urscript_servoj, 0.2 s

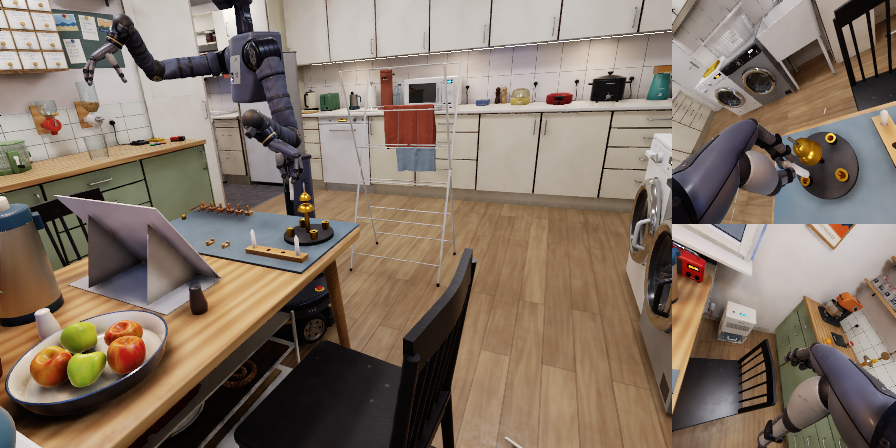R joints 85 19 -57 90 49 -103 55, 608 -59 1313, 0 0 -100, 100 0 0, 96, tips 15 -12 123, 21 106 124, 4 106 125, -13 107 122, -28 104 102. L joints -6 13 48 108 -26 -114 84, 190 591 959, 0 0 -100, 79 -61 0, 3, tips 15 -36 124, 24 -55 126, 6 -54 125, -10 -42 56, -22 -42 51. Torso joints 867. Base. Camera 719 1753 1270, -48 -80 -35, -84 53 -7
servoj([1.4809, 0.3242, -0.9948, 1.5741, 0.8611, -1.8013, 0.9567]) # right
rq_move(0) # right
set_thumb([0.015, -0.012, 0.123]) # right
set_index([0.021, 0.106, 0.124]) # right
set_middle([0.004, 0.106, 0.125]) # right
set_ring([-0.013, 0.107, 0.122]) # right
set_little([-0.028, 0.104, 0.102]) # right
servoj([-0.1126, 0.2318, 0.8374, 1.8905, -0.4469, -1.9910, 1.4578]) # left
rq_move(246) # left
set_thumb([0.015, -0.036, 0.124]) # left
set_index([0.024, -0.055, 0.126]) # left
set_middle([0.006, -0.054, 0.125]) # left
set_ring([-0.010, -0.042, 0.056]) # left
set_little([-0.022, -0.042, 0.051]) # left
set_torso([0.867])
set_base([0.000, 0.000, 0.0000])

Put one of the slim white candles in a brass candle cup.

servoj([1.4809, 0.3226, -0.9957, 1.5709, 0.8598, -1.7993, 0.9558]) # right
servoj([-0.1876, 0.1515, 0.8684, 1.9533, -0.4400, -1.9504, 1.4602]) # left
rq_move(255) # left
set_thumb([0.015, -0.047, 0.121]) # left
set_index([0.022, -0.048, 0.123]) # left
set_middle([0.005, -0.050, 0.123]) # left
set_ring([-0.010, -0.042, 0.057]) # left
set_little([-0.021, -0.041, 0.051]) # left
set_base([0.000, 0.000, 0.0005])
